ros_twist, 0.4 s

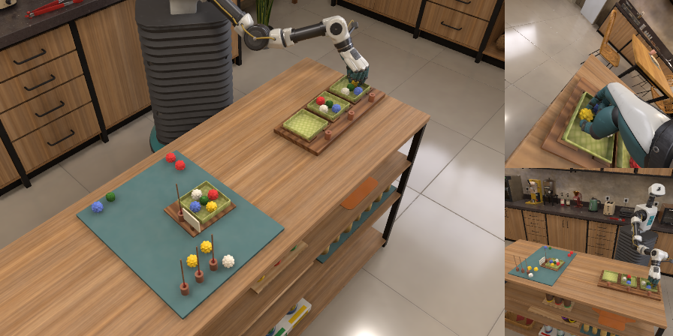R 593 -567 45, 0 0 -100, 64 -77 0, 11, tips 15 28 124, 15 64 125, 7 45 65, -10 42 58, -22 41 52. Base. Camera -30 -2001 1095, 11 70 -71, 99 -16 0

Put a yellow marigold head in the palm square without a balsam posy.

twist: {linear: {x: 0.001, y: 0.000, z: -0.003}, angular: {x: 0.00, y: 0.00, z: 0.00}}
gripper: {position: 0.014}
thumb: {thumb_x: -0.001, thumb_y: -0.020, thumb_z: 0.003}
index: {index_x: -0.003, index_y: 0.023, index_z: 0.005}
middle: {middle_x: 0.000, middle_y: 0.000, middle_z: 0.000}
ring: {ring_x: 0.000, ring_y: 0.000, ring_z: 0.000}
little: {little_x: 0.000, little_y: 0.000, little_z: 0.000}
cmd_vel: {linear: {x: 0.000, y: 0.000}, angular: {z: 0.000}}
